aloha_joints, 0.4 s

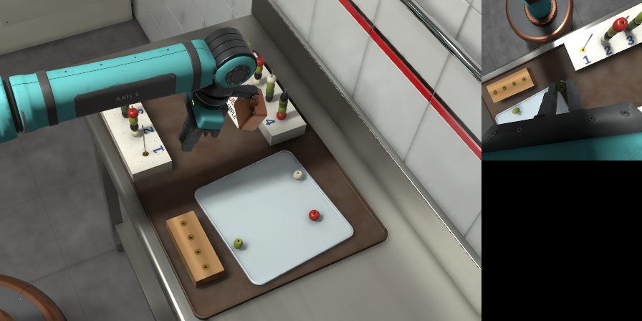R joints 19 6 87 3 108 9, 612 -176 145, -32 16 -93, 46 89 0, 18. Camera 109 -810 1132, 44 42 -79, 74 -67 5
[0.327, 0.098, 1.518, 0.051, 1.882, 0.156, 0.16]

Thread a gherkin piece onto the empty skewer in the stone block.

[0.219, 0.027, 1.566, 0.112, 1.899, 0.317, 0.15]
